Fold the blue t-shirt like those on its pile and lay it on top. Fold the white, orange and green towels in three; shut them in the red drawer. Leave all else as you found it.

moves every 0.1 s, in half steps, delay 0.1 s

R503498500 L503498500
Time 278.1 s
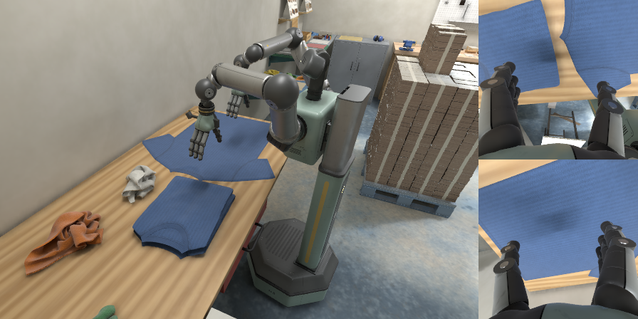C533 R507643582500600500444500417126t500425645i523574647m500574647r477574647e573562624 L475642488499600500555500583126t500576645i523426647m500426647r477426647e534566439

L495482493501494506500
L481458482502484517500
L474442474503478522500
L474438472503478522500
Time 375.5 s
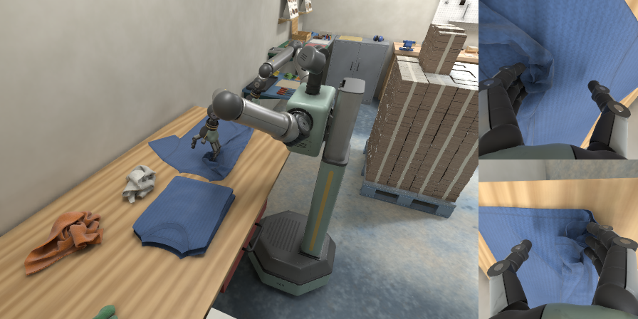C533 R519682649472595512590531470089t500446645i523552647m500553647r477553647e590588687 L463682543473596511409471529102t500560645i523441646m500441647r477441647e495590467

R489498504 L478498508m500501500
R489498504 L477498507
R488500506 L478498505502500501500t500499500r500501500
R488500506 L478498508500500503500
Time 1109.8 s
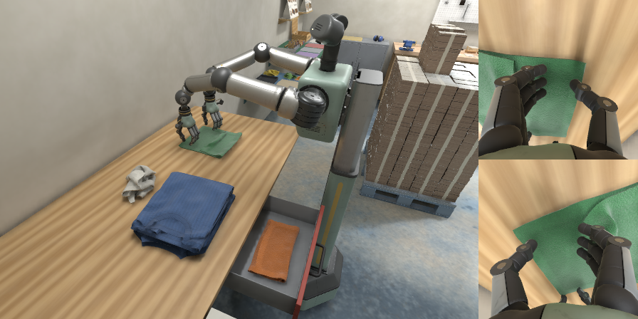C533 R466682614503600498577497436064t500456645i523539646m500538646r477538646e536581625 L439683571504600499408504538037t500528645i523473646m500473647r477473647e490586522

R490502510500482500500t500505500i500495500m500495500r500495500e490522484
R491502508500482500500t500505500i500495500m500495500r500495500e488524480
R491500508500482500500t500505500i500495500m500495500r500495500e487522477
R492502507500482500500t500505500i500495500m500495500r500495500e487524474
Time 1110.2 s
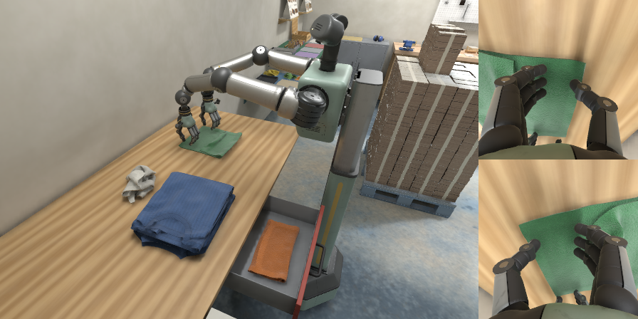C533 R464682616503600498585496447054t500462645i523533646m500533647r477533647e534584622 L439683571504600499408504538037t500528645i523473646m500473647r477473647e490586522

R491502508500482500500t500505500i500495500m500496500r500496500
R491502508500482500500t500505500i500495500m500496500r500496500
R491500508500484500500t500505500i500497500m500497500r500497500
R495498503500490500500t500506500
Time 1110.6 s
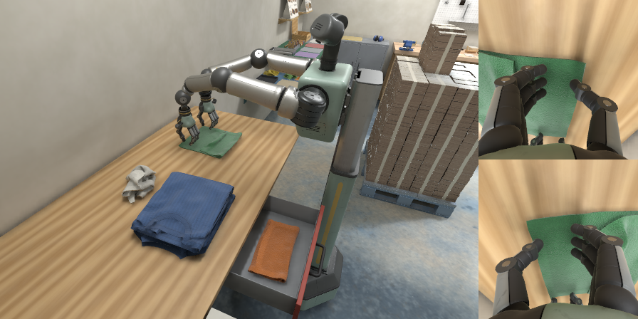C533 R461683618504600498591496459044t500467645i523528646m500528647r477528647e532587618 L439683571504600499408504538037t500528645i523473646m500473647r477473647e490586522

R502498501t500503499i500499500
Rt500501500
Rt500502500
Rt500506499i500498500m500497500r500497500
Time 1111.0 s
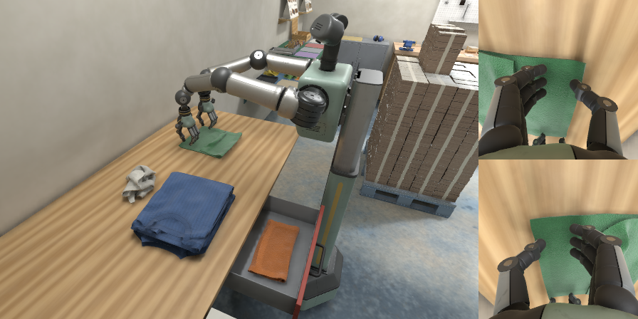C533 R460683619504600499592496462039t500470645i523526646m500527647r477527647e532588616 L439683571504600499408504538037t500528645i523473646m500473647r477473647e490586522

Rt500501500i500500501m500500501r500499500
Ri500501500m500500501
R506498499t500499500i500501500m500501500r500501500
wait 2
R506506499 L506506499
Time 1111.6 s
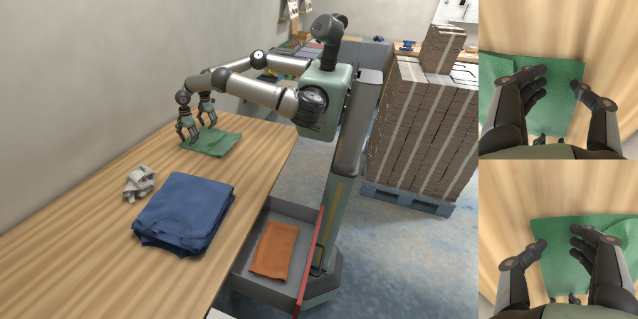C533 R460683619504600499592496462037t500472645i523526647m500526647r477526647e532588616 L439683571504600499408504538037t500528645i523473646m500473647r477473647e490586522

R506514499 L506512499
R504516501 L507514501e500532510
R504516501 L506514502e503532512
R504516501 L507516501e503528512
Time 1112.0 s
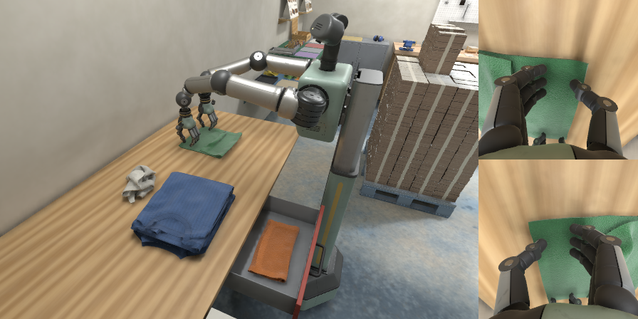C533 R460686619504600499592496462037t500472645i523526647m500526647r477526647e531590616 L440686572504600499408504538037t500528645i523473646m500473647r477473647e490588522

R504514501 L507512501
R504508501 L506506499
hold
hold
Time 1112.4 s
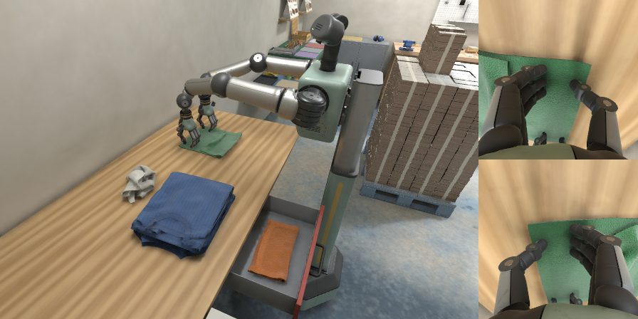C533 R460688619503600499592496462036t500473644i523527647m500527647r477526647e531592616 L440688572503600499408504538037t500528645i523473646m500473647r477473647e490591523

Rt500498501
Rt500500501i500498500m500498500r500498500 Lt500498500i500501500m500502499r500502500
R508502499t500501501r500499500e497514495 L507502498t500497499
R510502497t500506499i500496499m500496499r500496499e497514498 L508502496t500492498i500503499m500505499r500504499
R512504497t500512497i500493499m500493499r500494499e497512500 L509502495t500488497i500506499m500507499r500506499
R514504496t500513496i500493498m500493498r500493498e497508500 L511500496t500488497i500506499m500507499
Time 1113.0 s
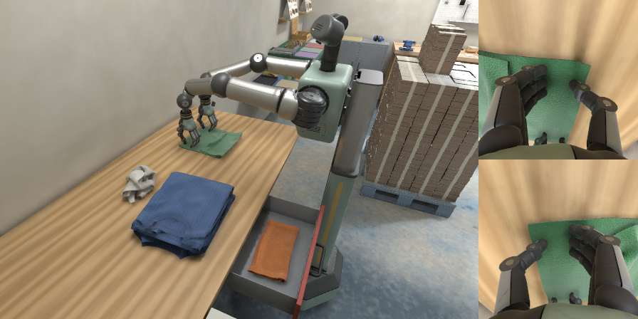C533 R460688619503600499592497462034t500474645i523525647m500525647r477525646e532592617 L440688572503600499408503538033t500526644i523474646m500475646r477475647e489591522

R512502497t500511497i500494499m500494499r500494499e498506499 L511500496t500490497i500506499m500506499r500506499
R511500496t500508498i500495499m500494499r500494499e497508500 L509500495t500492498i500506499m500506499r500506499
R511500496500498500500i500496500 L508498496t500494499m500505499r500505499
R511500496t500504500i500496500m500495500r500496500 L508498496i500504499m500504499r500504499
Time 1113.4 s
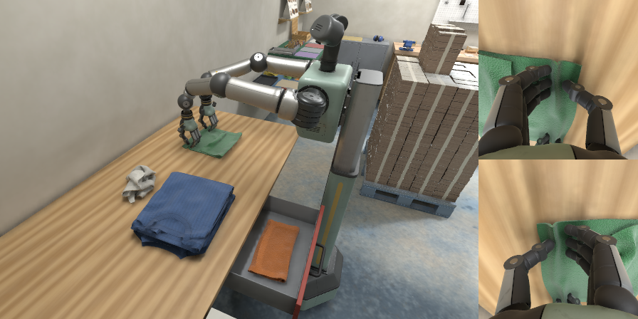C533 R461689619503600499592496462015t500486641i523518645m500518645r477518645e532592618 L442688572504600499408504538014t500514641i523481645m500483645r477481645e489590520

R510500497t500503500i500496500m500496500r500496500 L508498496t500496500i500504500m500504500r500504500
R510500497t500503500i500496500m500496500 L508498496t500497500
R510500497t500503500m500496500r500497500 L508498496t500497500i500503500m500503500r500503500
R510500497t500504500i500497500r500497500 L508498496t500496499i500503500m500504499r500504499
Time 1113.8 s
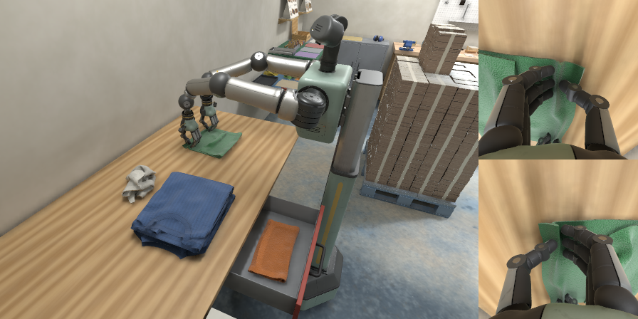C533 R463689618503600499593496462006t500490641i523513645m500513645r477513645e533591620 L443688571504600499408504538005t500510641i523486645m500487645r477486645e488590519

R510500497t500505499i500497499m500496499r500497500 L508498496i500503500
R510500497m500496499r500497500 L508498496t500496499i500503500m500504499
Rt500505499i500497500m500495499 Lr500502500
Ri500497500r500498500 Lt500496499i500502500m500505499r500502500
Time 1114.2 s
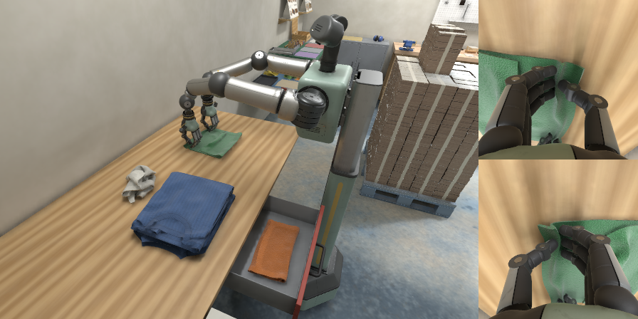C533 R464689618503600499593496462004t500491642i523511645m500513646r477510645e533590622 L444688571504600499408504538003t500509641i523489645m500488645r477489644e488589518

Rt500506498r500498500 Lt500495499r500502500
Ri500497499m500494498 L502500497i500502500m500506499r500502500
Rt500507497i500497499m500493498r500498499 Lr500502500
Lt500494498i500502500m500507499r500503500
L504498498m500507498r500503499
Lt500493497i500502499m500508498r500503499
Rr500499500 Li500502499r500503499
hold
Li500502500
hold
Lr500503499
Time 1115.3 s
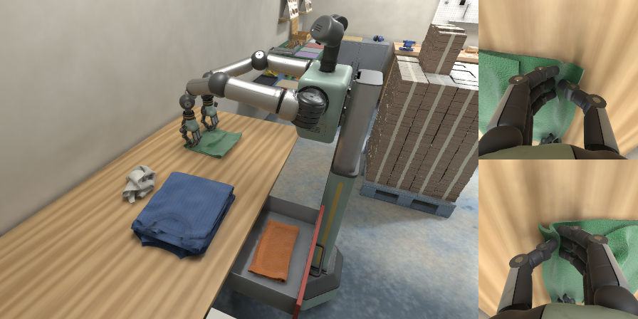C533 R464689618503600499593496462004t500491642i523508645m500513646r477507644e533590622 L444688571504600499408504538003t500508643i523493645m500488647r477492645e488589518

Lt500492497
hold
Lm500508497
R507494498500500503500 L505494497500500503500i500502499m500509497
R512466497504500511500 L509468495504500511500r500503499
R518436494508500519500r500499500 L515438491508500519500
R522420489509500520500i500498500m500493498 L522422489509500520500
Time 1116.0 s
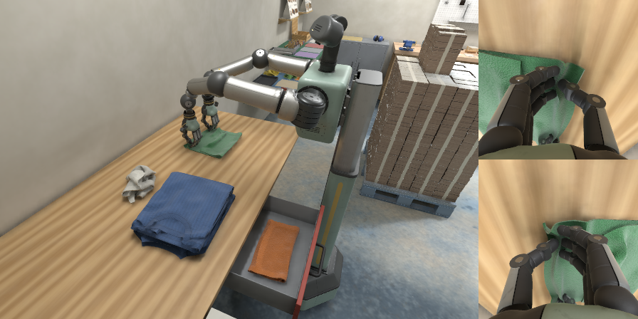C533 R465686618500600500593500462003t500492642i523507644m500512646r477507644e536587626 L444686570500600500408500538003t500508643i523493645m500488647r477492645e486586514

R526422487508500516500 L527424488509500517500
R527426488506500515500 L528428487506498515500
R529432490504500514500r500499500 L528430487506500512500
R530432488503500510500t500507497 L530430488505500509500t500491496
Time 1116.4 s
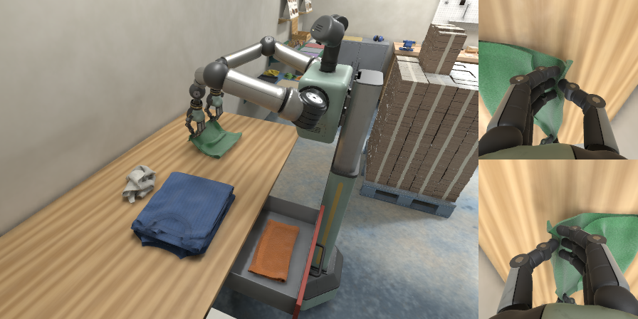C533 R469669615486599506592515463003t500491642i523506645m500512646r477506644e545574637 L449669568486599506408485537003t500508643i523494644m500488647r477493645e485574499

R533430488502500507500 L531430487502500507500e511454470
R535428485503500505500m500493498 L534430483502500507500
R538432484503500505500t500508497 L537432483502500507500r500503499
R538434484502500507500r500499500e533454503 L538434482502500507500
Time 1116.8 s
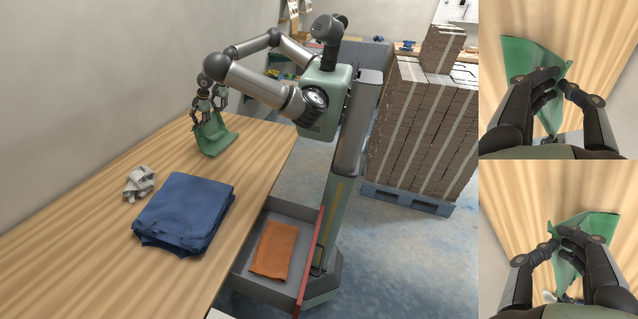C533 R476654613480598508590522463003t500491643i523506645m500512646r477506645e553564642 L455654565479597509410477537003t500508643i523494644m500488647r477493645e487564490

R538434484502500507500e535442495 L538432484503500505500e524452476
R539434483503500505500i500498500m500492498r500498500e535448495 L539434483502500504500e531444481
R542434482i500498499r500498499e532456495 L541434481500500503500e529452480
R542436482502500501500e536450490 L541436481500500503500e529456480
